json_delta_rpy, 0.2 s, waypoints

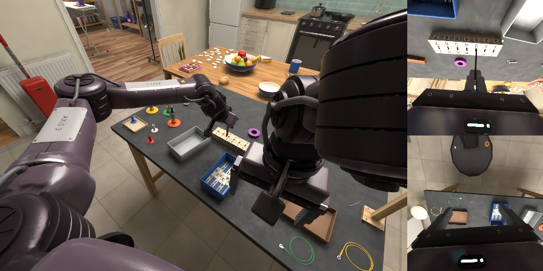R 307 18 320, 0 0 -100, 0 100 0, 110. L 677 240 148, 61 -7 -79, 16 99 4, 3. Camera 127 43 634, 62 36 -70, 50 -87 0

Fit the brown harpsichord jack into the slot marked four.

{"right": {"position": {"x": -0.1, "y": 0.0, "z": 0.1}, "rotation": {"roll": 0.1, "pitch": -0.1, "yaw": 0.0}}, "left": {"position": {"x": 10.2, "y": -23.1, "z": -2.3}, "rotation": {"roll": 1.2, "pitch": -1.0, "yaw": -0.5}, "grip": 0.00}}
